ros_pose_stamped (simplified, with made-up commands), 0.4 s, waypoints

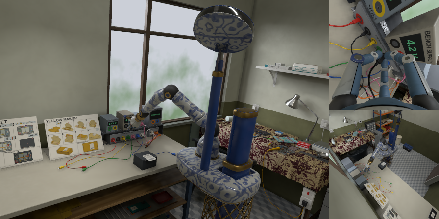R 715 188 156, 74 1 -67, 36 -85 38, 7, tips 0 -14 145, 7 5 143, -10 7 145. Base. Camera -876 1141 818, 75 -61 -26, -61 -79 9
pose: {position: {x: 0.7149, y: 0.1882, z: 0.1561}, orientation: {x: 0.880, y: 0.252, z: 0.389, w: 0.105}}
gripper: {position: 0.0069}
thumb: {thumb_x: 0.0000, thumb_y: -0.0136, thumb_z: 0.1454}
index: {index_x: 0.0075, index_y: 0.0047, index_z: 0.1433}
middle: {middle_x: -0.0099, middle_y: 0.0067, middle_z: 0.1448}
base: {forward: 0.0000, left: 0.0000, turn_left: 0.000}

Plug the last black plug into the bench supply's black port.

pose: {position: {x: 0.7328, y: 0.1805, z: 0.1487}, orientation: {x: 0.890, y: 0.221, z: 0.381, w: 0.117}}
gripper: {position: 0.0000}
thumb: {thumb_x: 0.0000, thumb_y: -0.0046, thumb_z: 0.1414}
index: {index_x: 0.0054, index_y: 0.0037, index_z: 0.1424}
middle: {middle_x: -0.0028, middle_y: -0.0044, middle_z: 0.1387}
